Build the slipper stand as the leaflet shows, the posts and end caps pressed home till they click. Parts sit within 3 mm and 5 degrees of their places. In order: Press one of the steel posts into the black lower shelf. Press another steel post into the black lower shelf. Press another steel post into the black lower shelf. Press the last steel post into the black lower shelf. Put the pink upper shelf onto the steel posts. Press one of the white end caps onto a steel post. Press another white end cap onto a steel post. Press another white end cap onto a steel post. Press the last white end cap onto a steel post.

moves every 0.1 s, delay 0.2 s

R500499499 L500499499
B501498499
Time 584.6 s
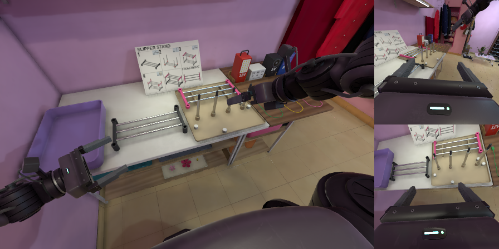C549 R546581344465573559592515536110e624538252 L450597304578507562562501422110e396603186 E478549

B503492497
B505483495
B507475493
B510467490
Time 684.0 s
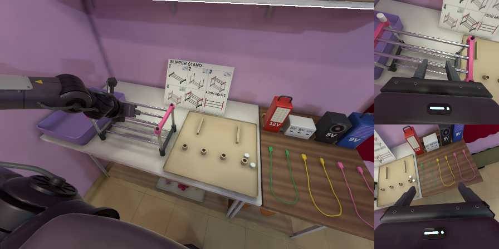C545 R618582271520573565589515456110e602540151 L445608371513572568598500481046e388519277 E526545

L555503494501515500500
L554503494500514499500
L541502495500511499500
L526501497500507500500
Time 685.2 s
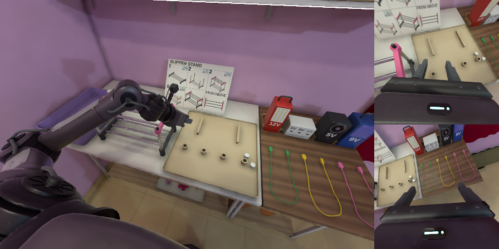C545 R618582271520573565589515456110e602540151 L502613365547571552575499434046e400583302 E526545

L545514489501508499500
L545517488500500499500
L545521488500495500500e540525505
L544524487501493500500e538524500
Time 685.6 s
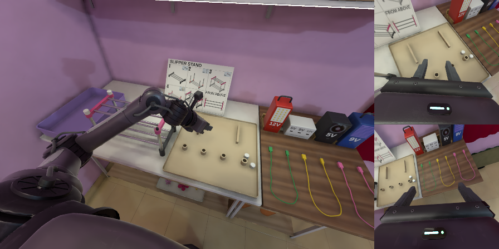C545 R617582270520573565589515456110e602540151 L523619361555571545563500423046e415593308 E526545

L541526486501493499500e533520497
L538528485500493499500e529515497
L537531485500492499500
L536531485501492499500
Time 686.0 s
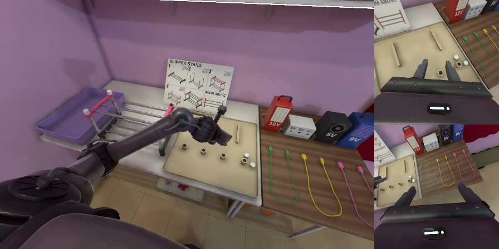C545 R617582270520573565589515456110e601539151 L543630355550570550570500429046e431602309 E526545

L535532485501492500500
L534531486501492499500
L530528487501493499500
L522521490500495499500
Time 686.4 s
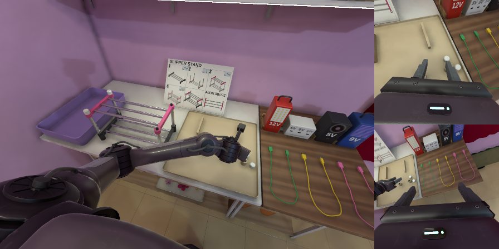C545 R617582270520573565589515456110e601540151 L560644348544570556578500438046e445606310 E526545

L513513494500497499500
L505505497
L500501499
hold
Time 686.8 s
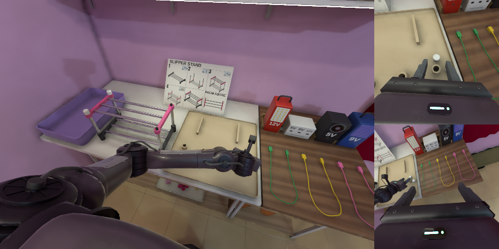C545 R617583271520573565589515456110e601540151 L569653344541570559582500443046e456605311 E526545

hold
L499499500500499500500
L499499500500499500492
L501503503
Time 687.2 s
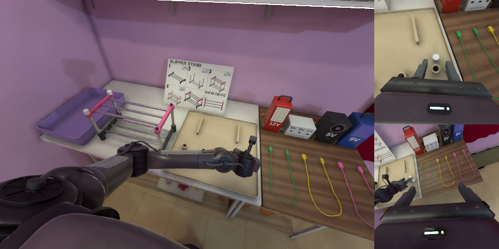C545 R617582271520573565589515456110e601540151 L569653344541570559582500443046e457605311 E526545

L503508508
L507513512
L509516515500501500500
L508516513
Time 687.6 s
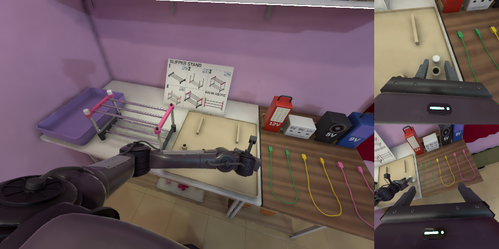C545 R617582271520573565589515456110e601540151 L571655347540570559583500444038e459605311 E526545

L506512511
L503506506
hold
L499500499
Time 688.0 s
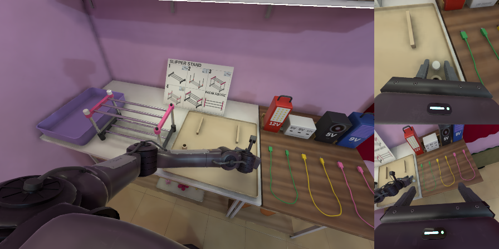C545 R617582270520573565589515456110e601540151 L574662353540570559582500443038e464604310 E526545

hold
L499499500500500500462
hold
hold
hold
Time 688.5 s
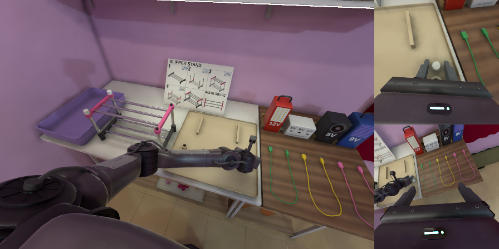C545 R617582270520573565589515456110e601540151 L575662353541570559582500443038e464604310 E526545

hold
hold
hold
hold
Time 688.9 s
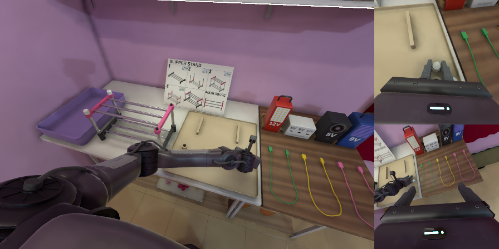C545 R617582270520573565589515456110e601540151 L575662353541570559582500443022e464604310 E526545

hold
hold
L498500500
L497500500
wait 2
L498490500
L497478500
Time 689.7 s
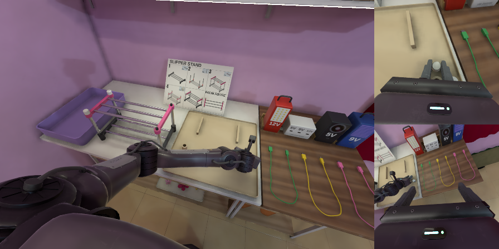C545 R617582271520573565589515456110e601540151 L574662353541570559582500443022e464604310 E526545

L492466503
L483461507
L471465514500499500500e476503500
L461472519500498500500
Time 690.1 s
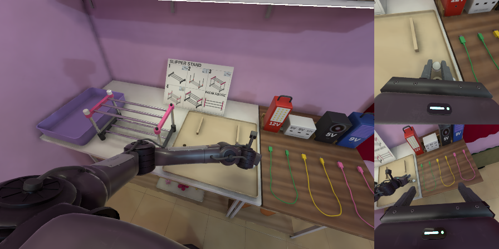C545 R617582271520573565589515456110e601540151 L572654353541570559582500443022e461603311 E526545

L456477521
L456478521500498500500
L456479521
L456479521500498500500
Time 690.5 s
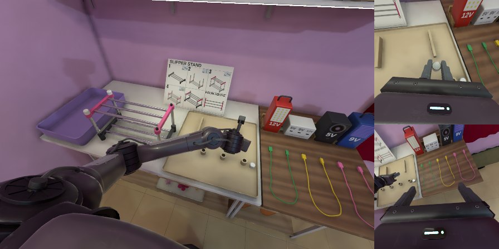C545 R617583271520573565589515456110e601540151 L557641361540570560583500444022e448604311 E526545

L456479521
L456479521e479499495
L456479521500498500500
L456480520
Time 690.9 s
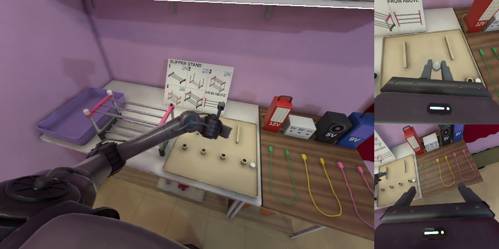C545 R617583270520573565589515456110e601539151 L538631371538570561584500446022e435603310 E526545

L456479521499498500500
L456479521
L457479521500499500500
L457479521500498500500
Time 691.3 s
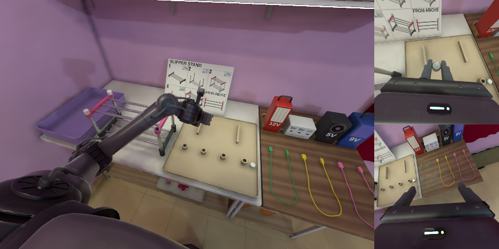C545 R617582270520573565589515456110e601540151 L519622380537570561586500448022e426601309 E526545

L456479520500498500500e481487499
L456479520e483487499
L459480519500499500500
L463483517500498500500
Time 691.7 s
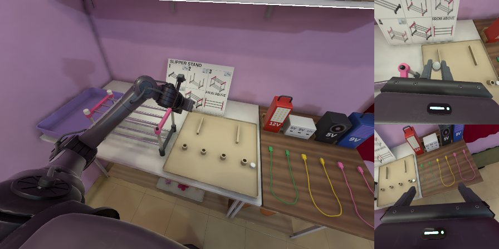C545 R617582270520573565589515456110e601540151 L500613390536570562587500450022e416594308 E526545

L471492513
L480502509
L489511504
L496515501
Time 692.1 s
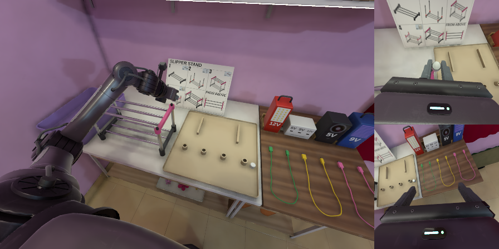C545 R617582270520573565589515456110e602540151 L484606397535570563588500452022e410588308 E526545

L500509499
L500502499
hold
hold
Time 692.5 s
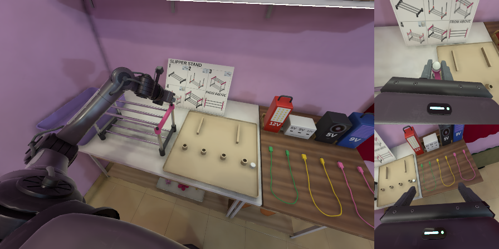C545 R618582270520573565589515456110e602540151 L481611399535570563588500452022e407589305 E526545

hold
hold
L501499498
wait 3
L500503499
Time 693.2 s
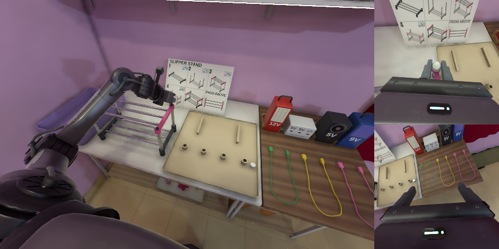C545 R617582270520573565589515456110e602540151 L481611399535570563588500452022e407589305 E526545

L500507499
L499511499
L499513499
L499515499
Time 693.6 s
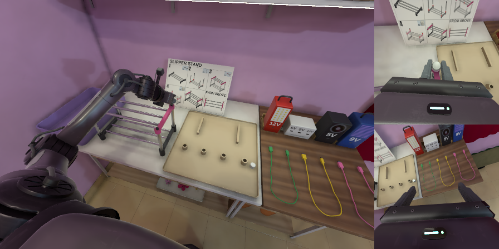C545 R617582270520573565589515456110e602540151 L481613399535570563588500452022e407589305 E526545

L499518499
L499519499e503507497
hold
hold
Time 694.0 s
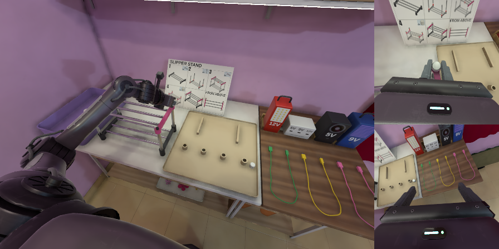C545 R618582271520573565589515456110e602540152 L482616400536568565588500452022e406590304 E526545

hold
L499510499
L499503499497500502524
L499501499
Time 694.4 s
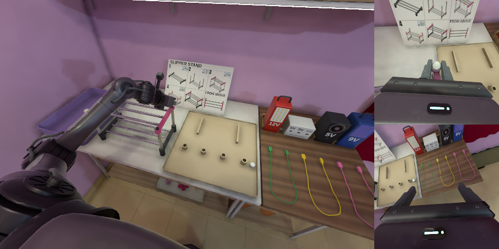C545 R618583271520573565589515456110e602540153 L482616400536567565588500452022e406591304 E526545

L498501499498500501500
hold
hold
hold
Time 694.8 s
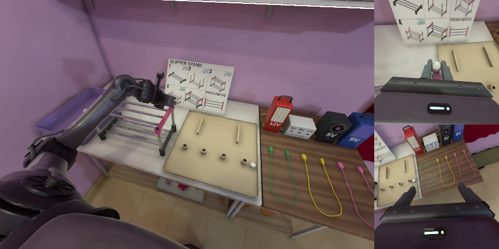C545 R618582271520573565589515456110e602540151 L482616399535569563588500452022e407591304 E526545

hold
hold
L497492492
L494485485
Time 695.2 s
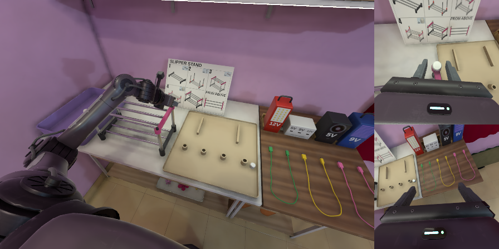C545 R618582270520573565589515456110e602540151 L481616399534570563588500452046e407591304 E526545

L495481477500501500500
L501483472500504500500
L515496475500509500500
L528509480500514500500e507510500
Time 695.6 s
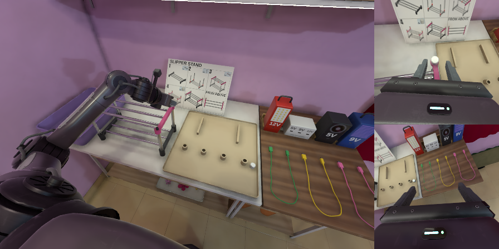C545 R617582270520573565589515456110e602540151 L480611393535570563587500452046e403588302 E526545

L537517481500517501500e513515502
L540519479500518501500
L540519478500517500500
L540518478500517500500
